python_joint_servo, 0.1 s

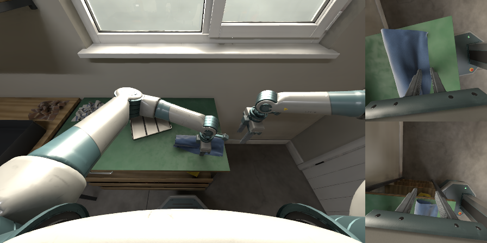R joints 93 60 -116 122 -102 70 -22, 483 -329 101, 0 0 -100, -100 6 0, 60. L joints 74 0 -106 100 70 -78 10, 432 -113 13, 0 0 -100, -100 8 0, 28. Torso joints 772. Base. Head 0 52. Camera 131 -3 690, 61 0 -79, 0 -100 0
right.servo_j([1.624, 1.042, -2.021, 2.128, -1.775, 1.215, -0.392])
right.gripper.move(0.060)
left.servo_j([1.286, 0.007, -1.857, 1.752, 1.223, -1.357, 0.178])
left.gripper.move(0.028)
torso.move(0.772)
base.move(0.000, 0.000, 0.000)
head.move(0.001, 0.908)

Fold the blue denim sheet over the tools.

right.servo_j([1.623, 1.041, -2.021, 2.127, -1.775, 1.215, -0.393])
left.servo_j([1.280, 0.006, -1.860, 1.744, 1.220, -1.353, 0.173])
left.gripper.move(0.023)
head.move(0.004, 0.907)
